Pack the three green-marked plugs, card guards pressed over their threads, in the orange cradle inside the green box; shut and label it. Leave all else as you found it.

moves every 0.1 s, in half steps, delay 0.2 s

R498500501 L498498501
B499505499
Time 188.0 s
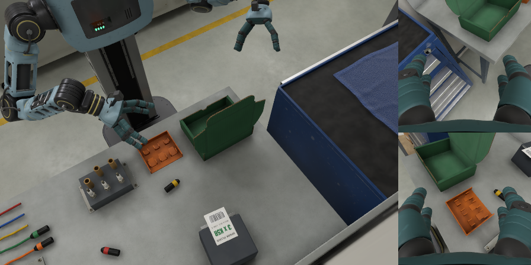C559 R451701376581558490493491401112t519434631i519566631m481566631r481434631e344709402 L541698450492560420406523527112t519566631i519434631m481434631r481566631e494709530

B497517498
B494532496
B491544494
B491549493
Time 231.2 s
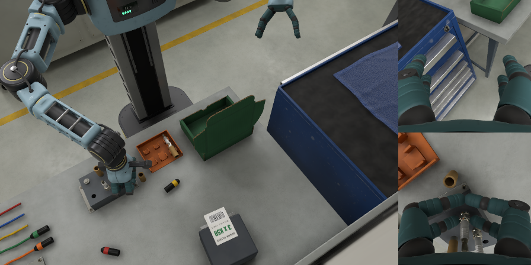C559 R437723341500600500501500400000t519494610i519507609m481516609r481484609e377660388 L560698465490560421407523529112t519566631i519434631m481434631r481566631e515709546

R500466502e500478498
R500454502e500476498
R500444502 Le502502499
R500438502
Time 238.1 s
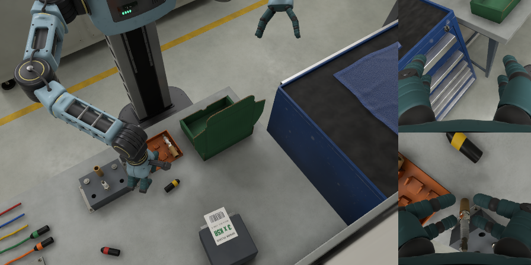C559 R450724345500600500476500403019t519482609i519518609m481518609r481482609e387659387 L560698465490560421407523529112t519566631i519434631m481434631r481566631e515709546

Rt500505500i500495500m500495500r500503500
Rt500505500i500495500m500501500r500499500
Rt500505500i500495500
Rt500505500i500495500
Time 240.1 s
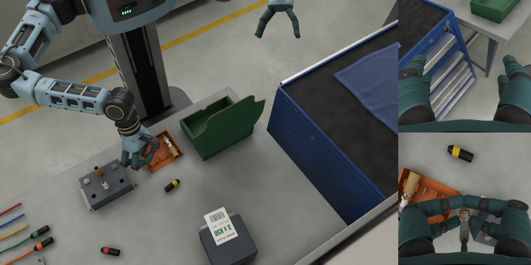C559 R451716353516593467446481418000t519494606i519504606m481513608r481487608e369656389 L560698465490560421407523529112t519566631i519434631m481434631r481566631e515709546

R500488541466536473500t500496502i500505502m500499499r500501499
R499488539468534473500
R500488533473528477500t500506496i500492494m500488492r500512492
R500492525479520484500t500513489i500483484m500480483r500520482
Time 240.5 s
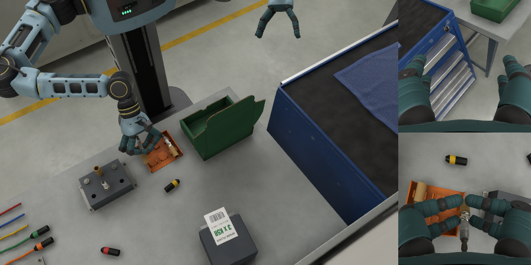C559 R451714359521581445427475436002t519490608i519509607m481514608r481486609e364658391 L560698465490560421407523529112t519566631i519434631m481434631r481566631e515709546

R501494513488512491500t500515486i500480478m500477476r500523475
Rt500510491i500485485m500479479r500522478
R498498501t500506495i500490491m500482484r500519484
Rt500503497i500494494m500485488r500515488
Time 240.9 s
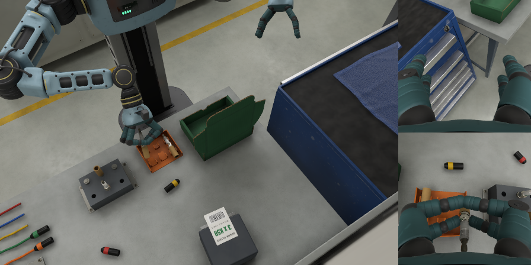C559 R451712363521572434418476448000t519495604i519504603m481512608r481487608e365660391 L560698465490560421407523529112t519566631i519434631m481434631r481566631e515709546

Rt500500499i500498498m500489492r500511492
Rt500498501i500502501m500493496r500507496
Rt500495503i500507504m500498499r500502499
Rt500495503i500507504m500499499r500501499
Rt500501500i500499500m500493496r500508495
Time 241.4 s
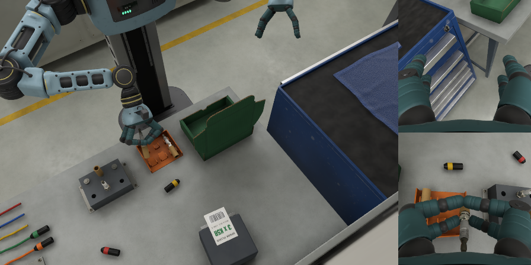C559 R451712363521572434418476448000t519492605i519506604m481513608r481486609e365661391 L560698465490560421407523529112t519566631i519434631m481434631r481566631e515709546

Rt500510492i500487489m500483486r500517486
Rt500515486i500480479m500477477r500524476
Rt500512489i500484483m500477476r500523476
Rt500507494i500489491m500481482r500520481
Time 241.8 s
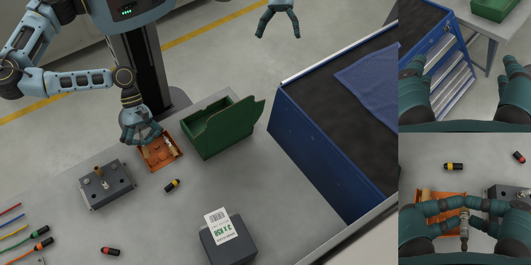C559 R451712363521572434418476448000t519494604i519504603m481512608r481487608e365660391 L560698465490560421407523529112t519566631i519434631m481434631r481566631e515709546

Rt500504497i500493495m500484486r500517486
Rt500501499i500497498m500487490r500513490
Rt500498501i500501500m500491494r500509494
Rt500496502i500506503m500496497r500504497
Rt500494503i500508504m500499499r500501499
Rt500498502i500504502m500495497r500505497
Rt500507495i500491492m500485488r500515488
Rt500514487i500481481m500478478r500523478
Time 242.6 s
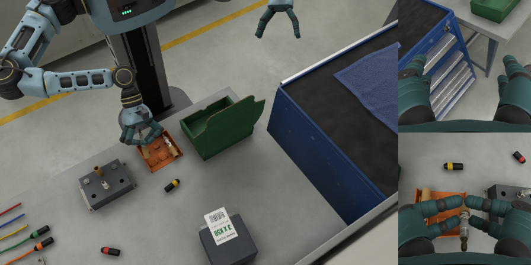C559 R451712363521572434418476448003t519490606i519509605m481514609r481486609e365660391 L560698465490560421407523529112t519566631i519434631m481434631r481566631e515709546

Rt500514488i500481482m500477477r500523476
Rt500508493i500489491m500480481r500521480
Rt500505496i500493495m500483486r500517485
Rt500502498i500497498m500487490r500514489
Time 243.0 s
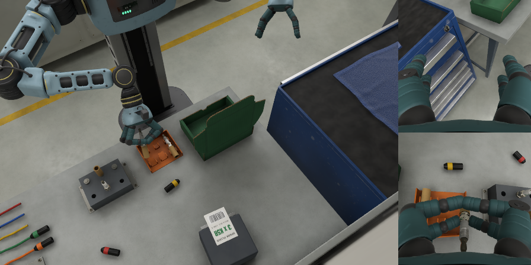C559 R451712363521572434418476448000t519494604i519504601m481512608r481487608e365660391 L560698465490560421407523529112t519566631i519434631m481434631r481566631e515709546

Rt500499501i500501501m500491494r500510493
Rt500496503i500505504m500495497r500505497
Rt500494504i500508506m500499500r500501500
Rm500499499r500501499
Rt500505497i500495496m500489492r500512492
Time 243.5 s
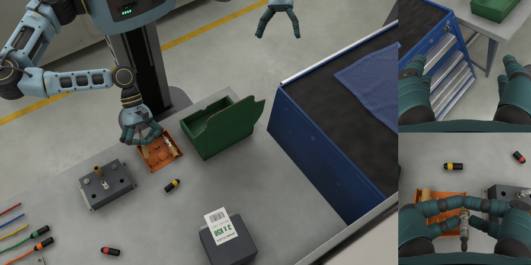C559 R451712363521572434418476448000t519492606i519506603m481513608r481486609e365660391 L560698465490560421407523529112t519566631i519434631m481434631r481566631e515709546

Rt500513489i500483484m500480482r500521482
Rt500516485i500480478m500477476r500524475
Rt500509492i500487488m500479479r500522478
Rt500506496i500491493m500482484r500519483
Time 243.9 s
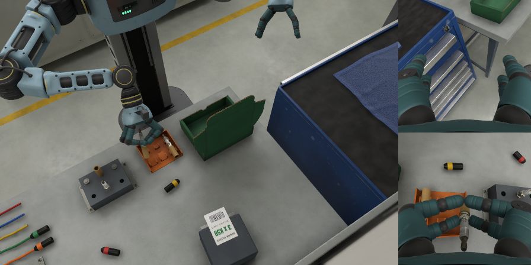C559 R451712363521572434418476448000t519492606i519507604m481513608r481487609e365660391 L560698465490560421407523529112t519566631i519434631m481434631r481566631e515709546

Rt500503498i500495496m500485488r500515487
Rt500499500i500499499m500489492r500511491
Rt500497502i500503502m500493496r500507495
Rt500494504i500507505m500498499r500502499
Ri500508505m500499499r500501499
Rt500501500i500501501m500494496r500506496
Rt500510492i500488490m500484487r500517487
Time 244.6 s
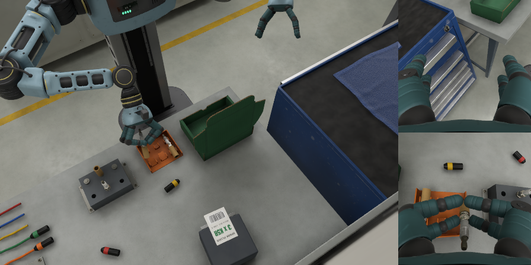C559 R451712363521572434418476448003t519489607i519509605m481514609r481486609e365660391 L560698465490560421407523529112t519566631i519434631m481434631r481566631e515709546

Rt500515485i500480479m500477477r500523476
Rt500512489i500482483m500477477r500523476
Rt500507494i500489491m500480482r500520481
Rt500504496i500493494m500484486r500517485
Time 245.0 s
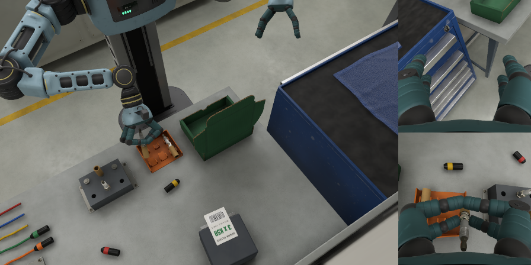C559 R451712363521572434418476448000t519495604i519504602m481512608r481487608e365660391 L560698465490560421407523529112t519566631i519434631m481434631r481566631e515709546

Rt500501499i500497498m500487490r500513490
Rt500498501i500501501m500491494r500509494
Rt500496503i500505504m500496498r500505497
Rt500494504i500508505m500499500r500501499
Rt500496503m500499499r500502499
Rt500505497i500495496m500489492r500512492
Rt500513489i500483484m500480482r500520482
